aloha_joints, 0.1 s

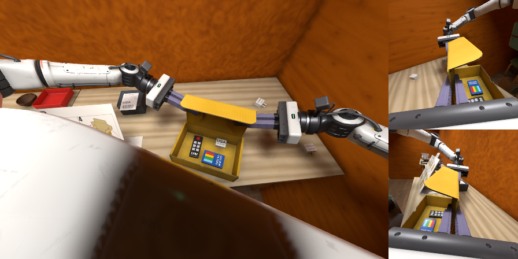R joints 76 46 -96 95 -24 44 -92, 442 0 980, -11 93 -34, 99 11 0, 10. L joints 76 72 -100 103 -18 48 -100, 427 151 980, 9 -93 -35, -100 -9 0, 10. Torso joints 387. Base. Head 24 57. Camera 134 29 1342, 49 22 -84, 41 -91 0
[1.332, 1.254, -1.741, 1.802, -0.323, 0.831, -1.751, 0.08, 1.319, 0.806, -1.676, 1.652, -0.427, 0.764, -1.599, 0.08, 0.387, 0.000, 0.000, 0.000, 0.421, 1.000]

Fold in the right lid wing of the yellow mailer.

[1.329, 1.292, -1.739, 1.833, -0.325, 0.823, -1.749, 0.31, 1.319, 0.810, -1.678, 1.661, -0.428, 0.750, -1.594, 0.04, 0.387, 0.000, 0.000, 0.000, 0.422, 1.000]
